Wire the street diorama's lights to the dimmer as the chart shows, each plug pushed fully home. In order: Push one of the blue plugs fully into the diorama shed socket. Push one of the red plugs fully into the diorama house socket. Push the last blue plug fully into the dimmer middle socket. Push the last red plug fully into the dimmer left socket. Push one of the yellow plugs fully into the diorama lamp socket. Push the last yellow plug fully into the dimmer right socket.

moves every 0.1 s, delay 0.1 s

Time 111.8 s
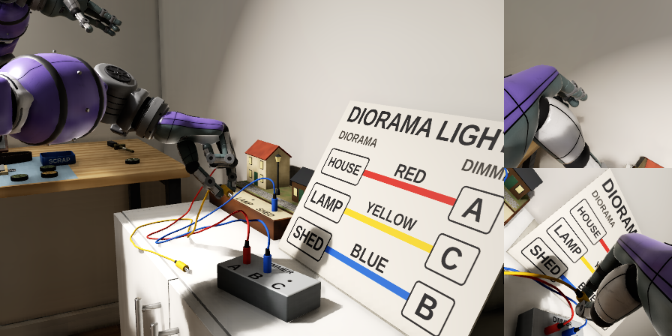C513 R491554452542588477588467535000t515536624i516557625m507545563r490543556e411517388 L414490575578560483470513406096t515512623i521394624m504394625r487393622e330508607

R502483528516509499500
R502487529516509499500
R502489529516510499500
R502491530516510499500
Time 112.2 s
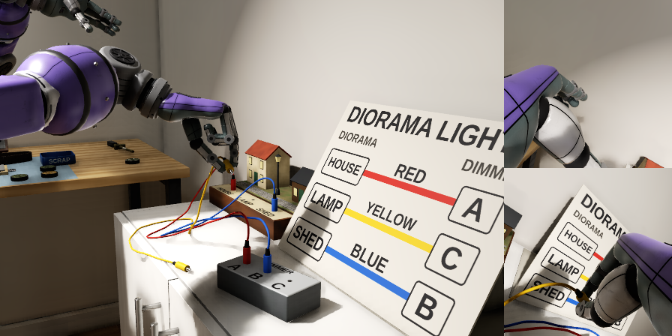C513 R491547464540591493591461513000t515536624i516557625m507545563r490543556e417521394 L414490575578560483470513406096t515512623i521394624m504394625r487393622e330508607

R502492531516509499500
R502494531516509499500
R502496531516510499500
R502499532516510499500
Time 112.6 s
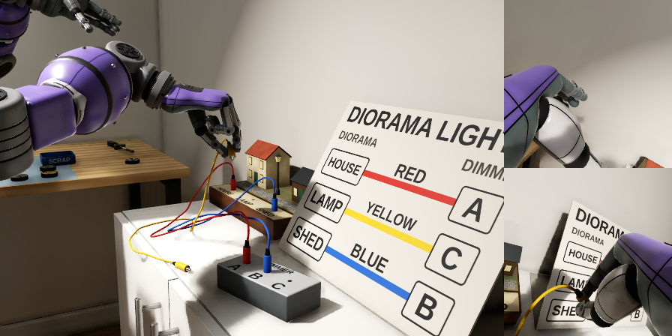C513 R492544478541591510591460490000t515536624i516557625m507545563r490543556e424527404 L414490575578560483470513406096t515512623i521394624m504394625r487393622e330508607

R502501532516510499500
R502503532517510499500
R503505531517510498500e509513528
R503508531516509498500
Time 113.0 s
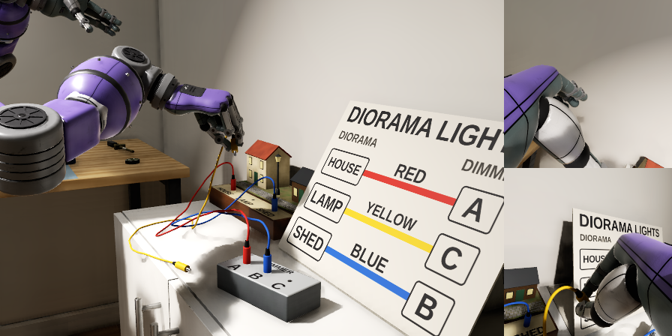C513 R493544492544586525588464468000t515536624i516557625m507545563r490543556e430534417 L414490575578560483470513405096t515512623i521394624m504394625r487393622e330508607

R503509531516509499500
R504512530517510499500
R505514529517510499500
R505517528516510499500
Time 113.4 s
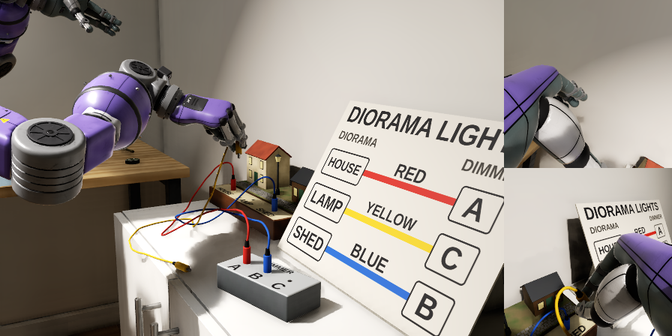C513 R494548506550578538581473448000t515536624i516557625m507545563r490543556e432540429 L414490575578560483470513405096t515512623i521394624m504394625r487393622e330508607

R505520527516510499500
R506523525516510499500e496517525
R506526522516509499500
R507531519516509498500
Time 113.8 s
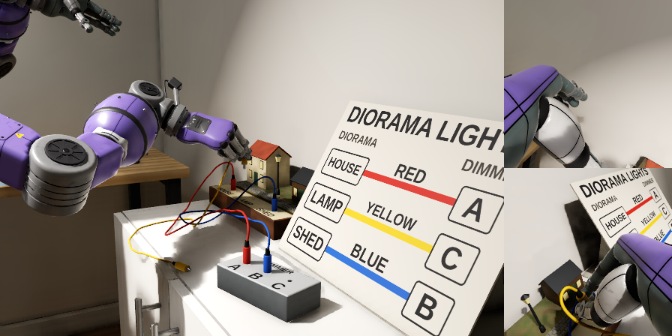C513 R497557517557567548572487432000t515536624i516557625m507545563r490543556e431548441 L414490575578560483470513405096t515512623i521394624m504394625r487393622e330508607

R508534515514508499500
R505523509509505499500
R502508503
hold
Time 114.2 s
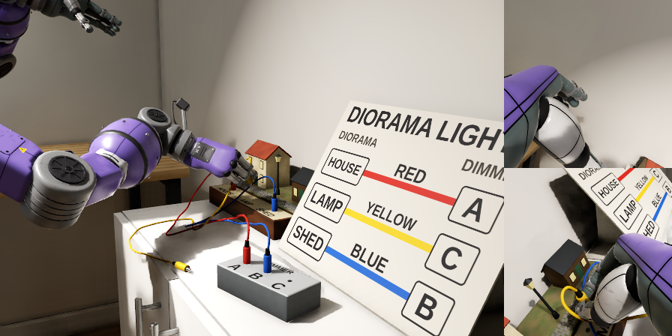C513 R500567523562558553565499424000t515536624i516557625m507545563r490543556e427555448 L414490575578560483470513406096t515512623i521394624m504394625r487393622e330508607

hold
hold
R500493501
R501486501e505492502
R502483504
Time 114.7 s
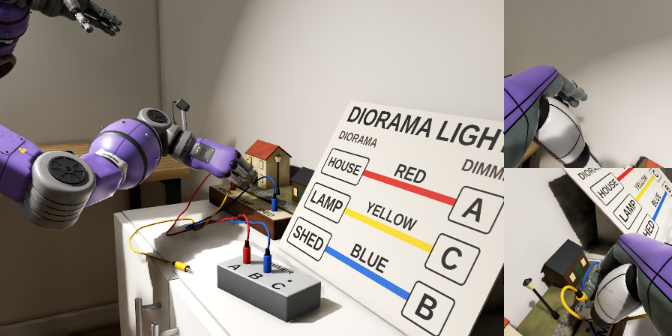C513 R500566523562558553565499424000t515536624i516557625m507545563r490543556e427555448 L414490575578560483470513406096t515512623i521394624m504394625r487393622e330508607

R503486507
R504493510
R505500512
R504509509
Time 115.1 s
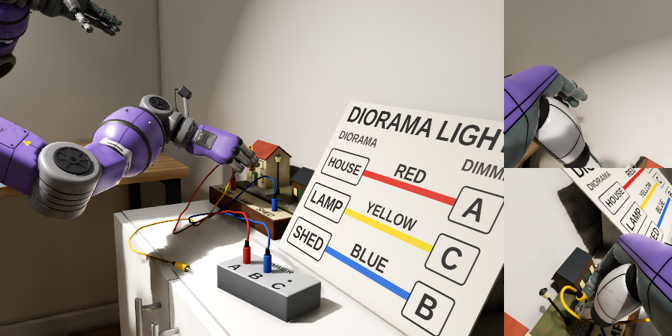C513 R501561526562558553565499424000t515536624i516557625m507545563r490543556e429552452 L414490575578560483470513406096t515512623i521394624m504394625r487393622e330508607

R502515506
R500518501
R499517499
R498516498e498504496
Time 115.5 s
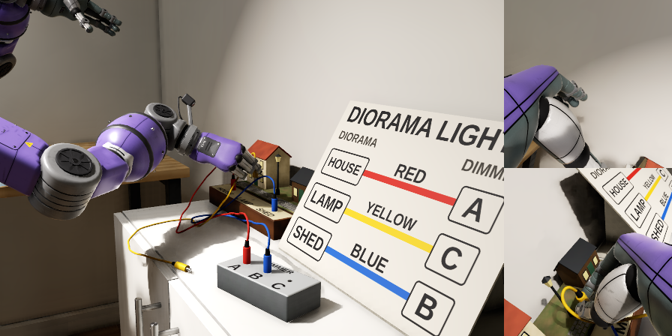C513 R502566528562558553565499424000t515536624i516557625m507545563r490543556e427554454 L414490575578560483470513406096t515512623i521394624m504394625r487393622e330508607

R498515497
R499509497
hold
R500500500
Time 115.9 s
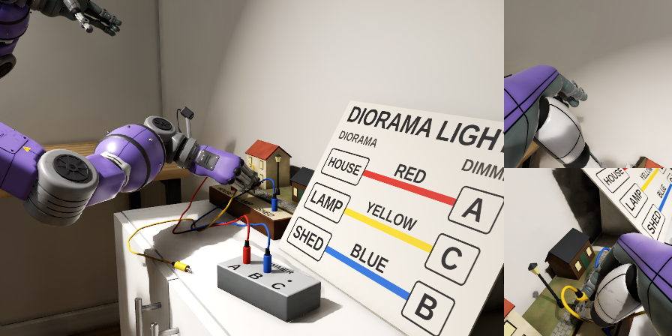C513 R501572527562558553565499424000t515536624i516557625m507545563r490543556e426556453 L414490575578560483470513406096t515512623i521394624m504394625r487393622e330508607

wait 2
R500502500
R499505500
R499508500502500498500
R499508499504500496500
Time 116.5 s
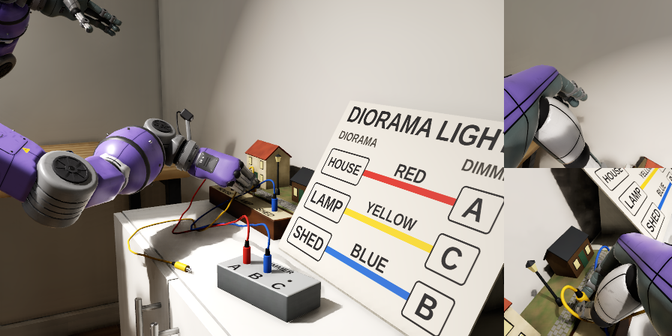C513 R501573527562557553565499424000t515536624i516557625m507545563r490543556e426556453 L414490575578560483470513406096t515512623i521394624m504394625r487393622e330508607

R499508498504500497500
R499506499
R500506500
R500506500
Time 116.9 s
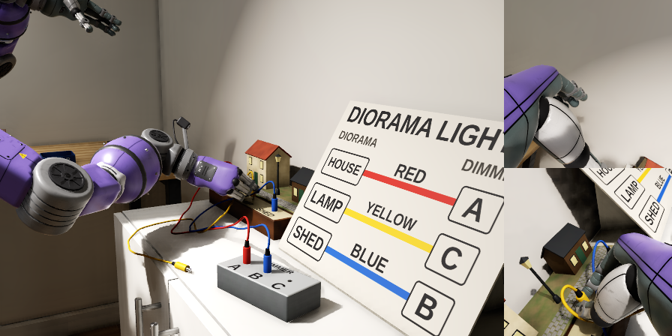C513 R501576527564553555565500424000t515536624i516557625m507545563r490543556e425559451 L413490575578560483470513406096t515512623i521394624m504394625r487393622e330508607

hold
hold
hold
R501504500t503525490i505475488
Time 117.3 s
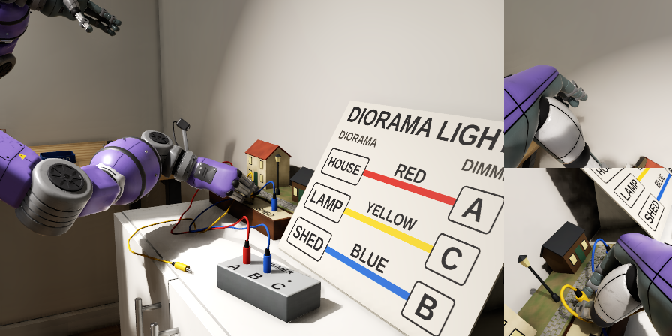C513 R501577527565553555565500424000t515536624i516557625m507545563r490543556e424559451 L413490575578560483470513406096t515512623i521394624m504394625r487393622e330508607

R501505500t503526489i505474487
R501506500
R500507500
R500508500
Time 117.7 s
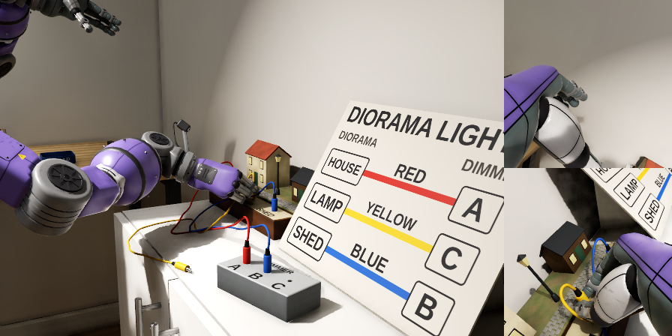C513 R501577527565552555565499424000t516536624i516556625m507545563r490543556e424559451 L413490575578560483470513406096t515512623i521394624m504394625r487393622e330508607

R500509500
R500510500
R500509500
hold
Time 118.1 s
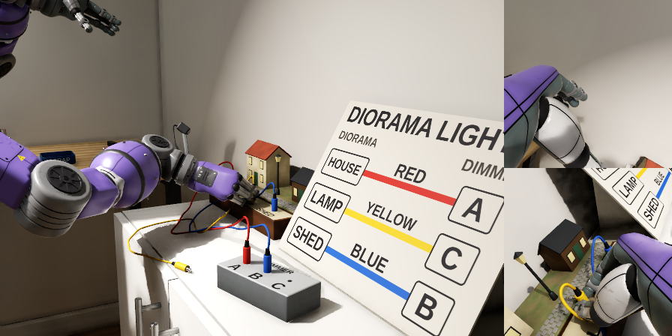C513 R501578527565552556565499424000t517536624i516556625m507545563r490543556e424560451 L413490575578560483470513406096t515512623i521394624m504394625r487393622e330508607

hold
R500504500
R500501500i505475488
R500500501t500519492i503482492m500500502r500499502
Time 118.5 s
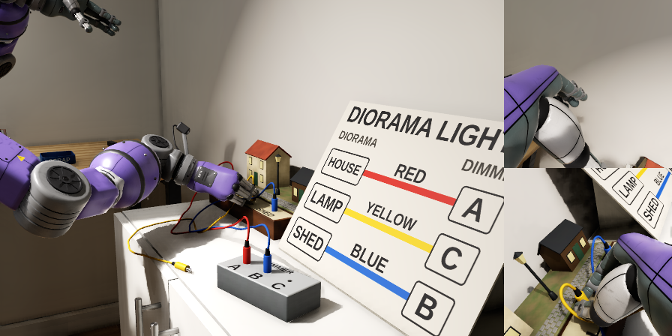C513 R501578527565552556565500424000t517536624i516556625m507545563r490543556e424560451 L413490575578560483470513406096t515512623i521394624m504394625r487393622e330508607

Rt500505498i501496498m500499507r500498506
Rt499495500i499507500r500498508
Rt499493500i499508500r500498507
Rt499493500i499508500m499500502r500500504
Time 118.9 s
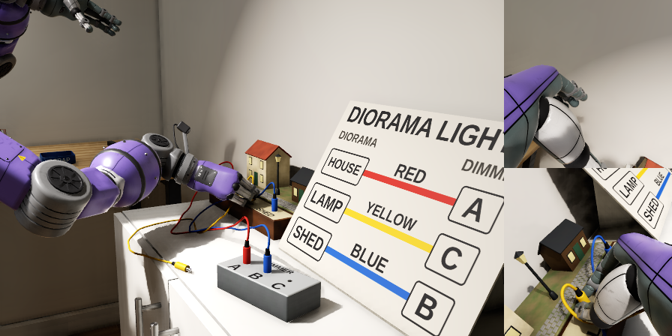C513 R501578527564553555565500424003t516534624i516560625m507544569r490540563e424560451 L413490575578560483470513406096t515512623i521394624m504394625r487393622e330508607

Ri499504500m499500502r500500502
Rt499497501
R500499499i500500501m500500502
R495495494m500500502
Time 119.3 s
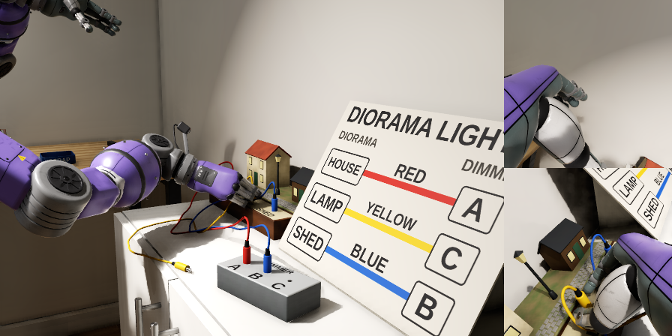C513 R501578527564553555565500424011t515528624i515565625m506544571r490540566e424560451 L414490575578560483470513406096t515512623i521394624m504394625r487393622e330508607

R489491488499500500500i500499500e502497484
R485489482494497501500t500501500m500500502
R485487478488494502500t500502500
R485488475484492503500m500499501
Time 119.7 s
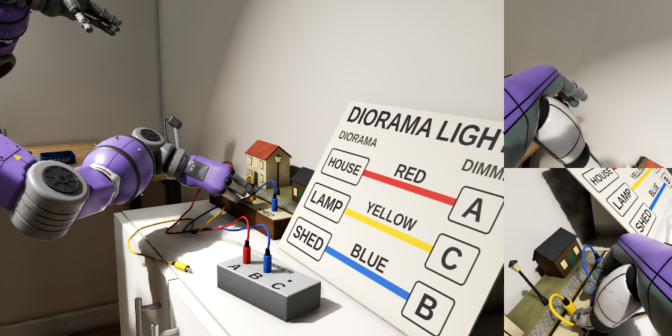C513 R496574521562557554568496426011t515528625i515564625m506544574r490540566e425559445 L414490575578560483470513406096t515512623i521394624m504394625r487393622e330508607

R485489475483491503500
R485490474483490503500
R486491474483490502500e503482468
R487493473483490502500
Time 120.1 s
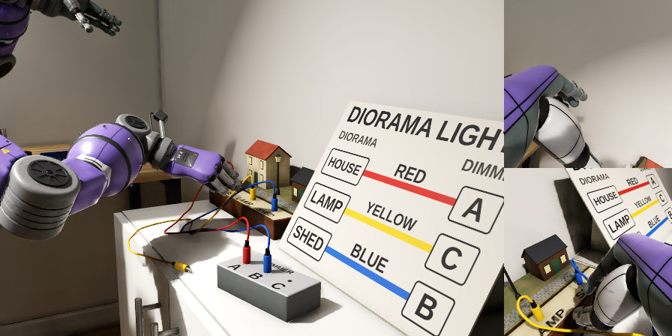C513 R490570510554571546577482439009t515529625i515564625m506543574r490540566e426554433 L414490575578560483470513406096t515512623i521394624m504394625r487393622e330508607

R487494473483490503500
R488494473483491503500
R489495474483491503500
R489496474483490503500
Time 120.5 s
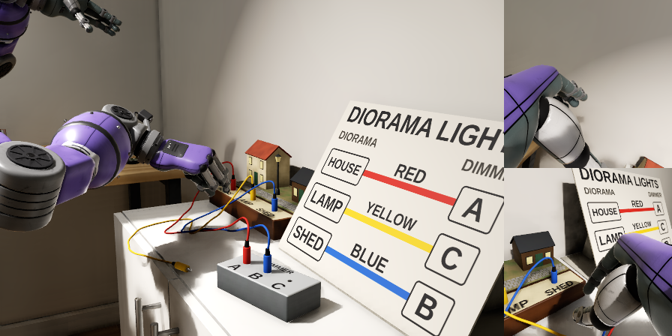C513 R484568498546582533585471456009t515529625i515564625m506543574r490540566e426547420 L414490575578560483470513406096t515512623i521394624m504394625r487393622e330508607

R489497474483490503500
R489498475483491503500
R490498475483491503500
R490499475483491503500
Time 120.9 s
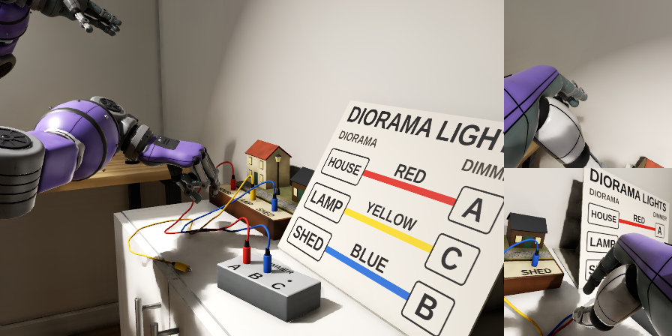C513 R479567486539590518591465477009t515529625i515564625m506543574r490540566e424539410 L414490575578560483470513406096t515512623i521394624m504394625r487393622e330508607

R491500475483491503500
R491501476483490503500
R491502477483490503500
R492503479483491502500
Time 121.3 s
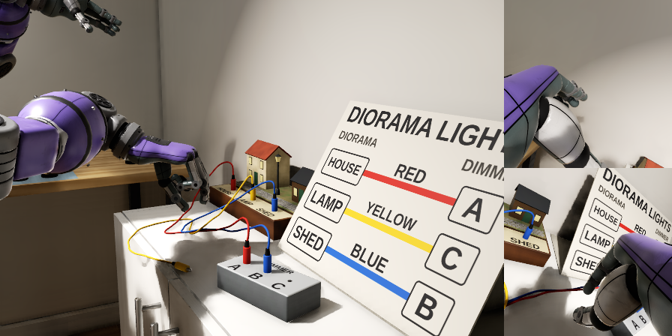C513 R475568475534594499594466499009t515529625i515564625m506543574r490540566e421532401 L414490575578560483470513406096t515512623i521394624m504394625r487393622e330508607

R493504479483491502500
R494505481483491503500
R495507482483491503500
R496508483483490503500
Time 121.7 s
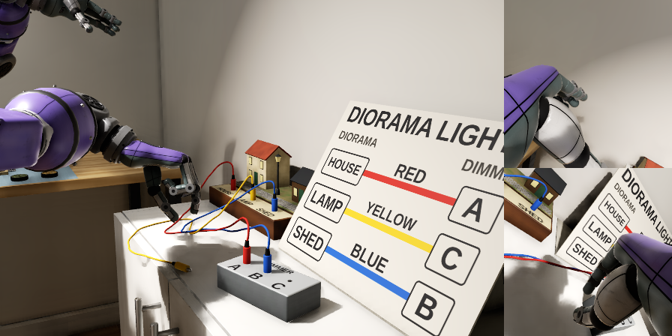C513 R472569465533592480594471520009t515529625i515564625m506543574r490540566e418528396 L413490575578560483470513406096t515512623i521394624m504394625r487393622e330508607

R496509485483490503500
R497511487483491503500
R499514490483491503500
R502517494484491502500
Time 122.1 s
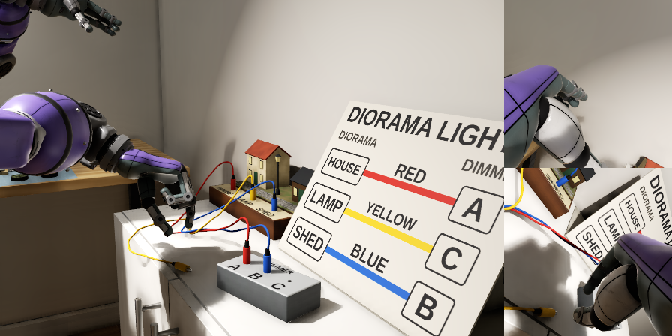C513 R471573458534586462590482539009t515529625i515564625m506543574r490540566e416526394 L413490575578560483470513406096t515512623i521394624m504394625r487393622e330508607

R503518497486492502500e505504506
R502512499491495501500
hold
hold
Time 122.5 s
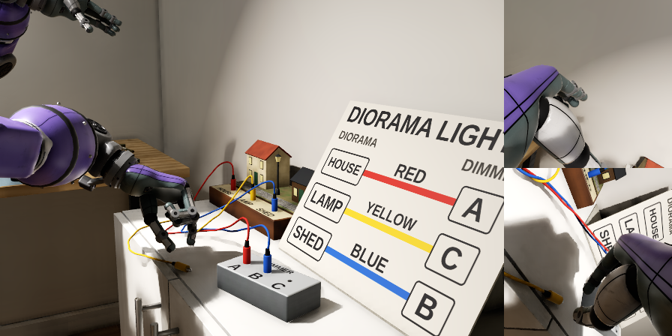C513 R472579457536579451586491550009t515529625i515564625m506543574r490540566e417528395 L414490575578560483470513406096t515512623i521394624m504394625r487393622e330508607

R500500500
R500500500500499500500
R499497501500494500500
R498494502500489500500
R498495501500487500500
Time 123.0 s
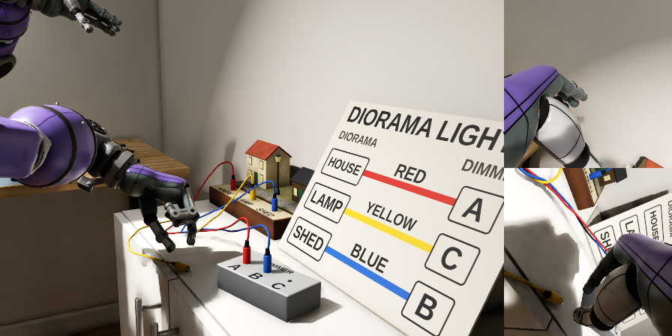C513 R472579457538579452584491553009t515529625i515564625m506543574r490540566e416527394 L414490575578560483470513406096t515512623i521394624m504394625r487393622e330508607

R498499501501486501500
R498503501501485501500
R498506501500487500500
R499505501500492500500
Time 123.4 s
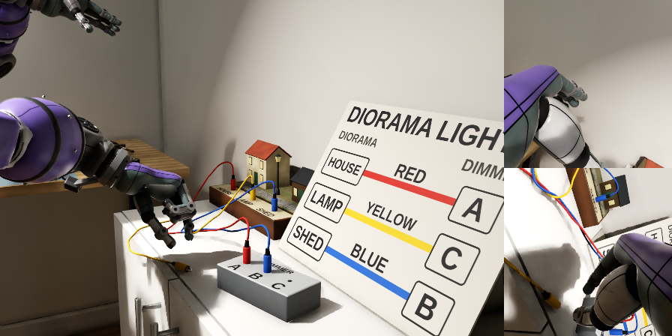C513 R471578458546580461572492569009t515529625i515564625m506543574r490540566e412522389 L414490575578560483470513406096t515512623i521394624m504394625r487393622e330508607

hold
hold
hold
R500511500
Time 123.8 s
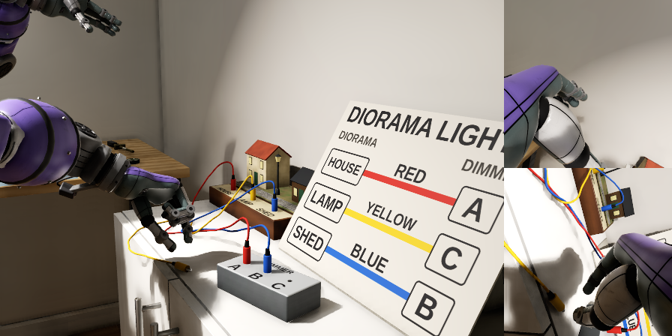C513 R471579458549580465567492574009t515529625i515564625m506543574r490540566e411521388 L414490575578560483470513406096t515512623i521394624m504394625r487393622e330508607

R500521500
R500522500
R500517500
R499511500
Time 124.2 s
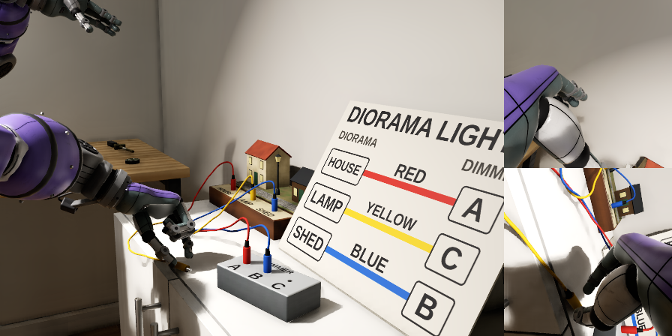C513 R471586458549580465567492574009t515529625i515564625m506543574r490540566e411523389 L414490575578560483470513406096t515512623i521394624m504394625r487393622e330508607

R499508500
R500505500
R501503500
Rt502500499
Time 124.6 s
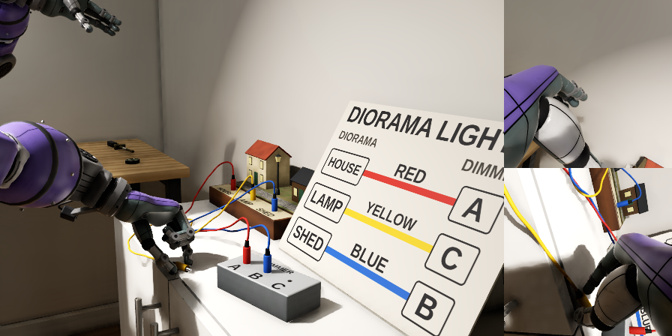C513 R471589459549580465567491574009t513529625i515564625m506543574r490540566e412525390 L413490575578560483470513406096t515512623i521394624m504394625r487393622e330508607

hold
Rt503504500i500498500
Rt502504500i500496500
hold
Rt502505500i501495500
Rt502504500i501494500
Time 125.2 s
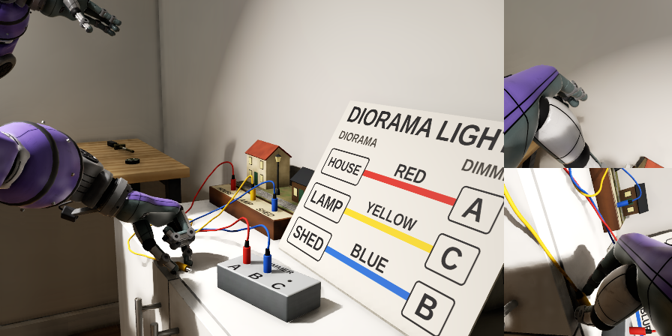C513 R471589459549580465567491574005t514532624i515562626m506543574r490540566e412525390 L413490575578560483470513406096t515512623i521394624m504394625r487393622e330508607

Rt501504500i501494500
Rt501504500i501492499
Rt501500500i501491499
Rt501501500i501493499
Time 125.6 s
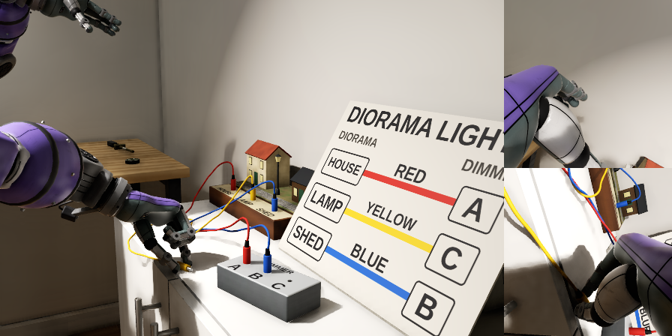C513 R471589459549580465567491574001t515535625i515559627m506543574r490540566e412525390 L413490575578560483470513406096t515512623i521394624m504394625r487393622e330508607

Rt501506498i502491497m500500499r500500499
Rt501508498m500500497r500500497
R500502498t501509497i502490496
R501496497t501511497i502488496m500500497r500500497
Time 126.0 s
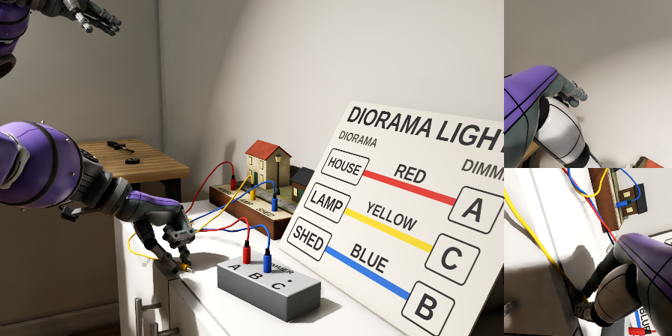C513 R471589459550580465567491574001t515535625i516558626m506543572r490540564e412525390 L413490575578560483470513406096t515512623i521394624m504394625r487393622e330508607

R503489495500500500500m500500497r500500497
R509479490t501509497i502490496m500500497
R515474484501499499500t501506498i501493498m500500497r500500497
R521474477502499498500t500505498i500495498m500500497r500501498
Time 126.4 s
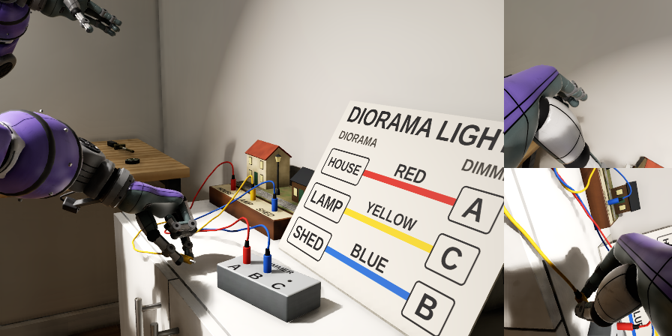C513 R474583456550579465567491574000t515535624i516557626m506543569r490540561e410522388 L414490575578560483470513406096t515512623i521394624m504394625r487393622e330508607

R526476473503500498500m500501498
R528482470503500498500m500501500r500501500
R528489470503500497500t501507498i501493498
R522501476t501508498i501492498m500500499
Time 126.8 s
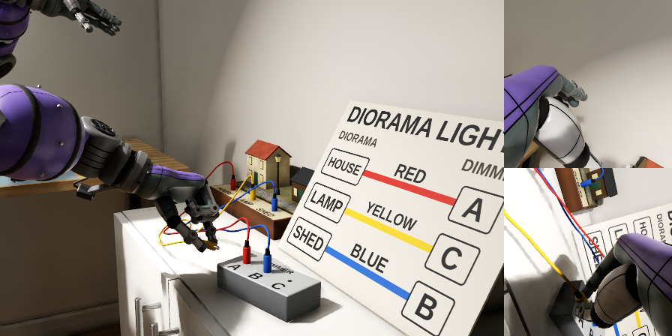C513 R485574444552579469566486574001t515535624i516557626m506544567r490541559e405514383 L414490575578560483470513406096t515512623i521394624m504394625r487393622e330508607

R514511484501499499500t501509498i501491498r500501499
R507514493t501510498i502490497m500500498r500501498
R503511498t501506499i501494498
R500506500t500502499i500498499m500500501r500499500
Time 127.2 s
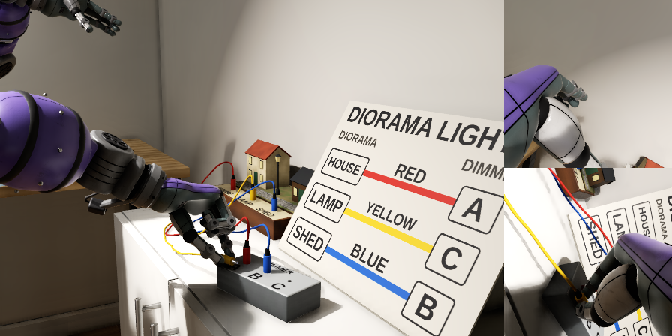C513 R491578439554579470565484574000t515535625i516557626m506544565r490542558e404513383 L414490575578560483470513406096t515512623i521394624m504394625r487393622e330508607

Rt500499500i500501500r500499502
Ri500501500
Rt500498500i500502500r500500501
Rt500497500i499502500
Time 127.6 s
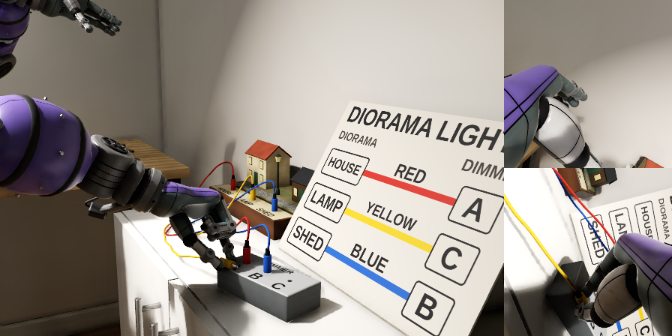C513 R491579439554579470565484574003t515534625i516559626m506544567r490541559e404514383 L414490575578560483470513406096t515512623i521394624m504394625r487393622e330508607

Ri499503500
Ri499504500m500500502r500500502
Rt500501499i500502499r500499504
Rm500501503r500499505
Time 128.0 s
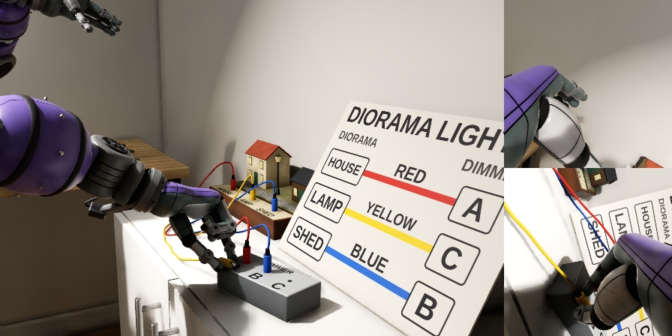C513 R491579438554579470565484574007t515531625i515562626m506544568r490541560e404514383 L414490575578560483470513406096t515512623i521394624m504394625r487393622e330508607

Rt500501500m500500502r500499504
Rm500500502
Ri500499500m500500502
Rm500500502r500500501
